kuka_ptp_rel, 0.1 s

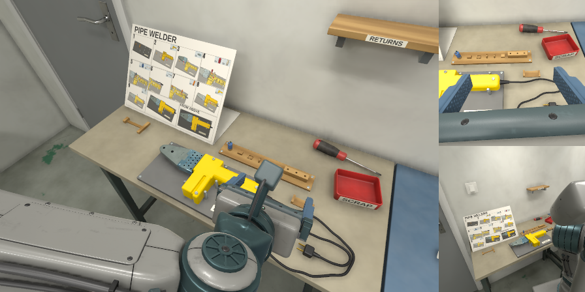R joints 70 -27 18 129 69 65 87, 407 -110 207, 83 18 -53, 24 -97 4, 110. Torso joints 253. Camera 192 -193 567, 49 46 -74, 67 -74 -3

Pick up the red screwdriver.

PTP_REL {A1 -1.10, A2 1.02, A3 0.71, A4 -1.26, A5 -3.06, A6 2.27, A7 -0.24}
